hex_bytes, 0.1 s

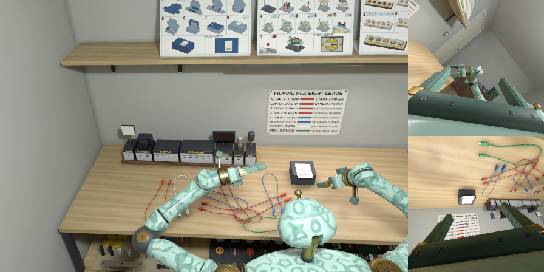R 485 992 1078, -23 72 66, -94 1 -34, 110. L 168 825 992, 97 -17 17, 3 -62 -78, 110. Base. Camera 1262, -3 57 82, 100 4 0

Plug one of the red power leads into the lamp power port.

80080080080080080000097274D7B183B9BD512000800800800
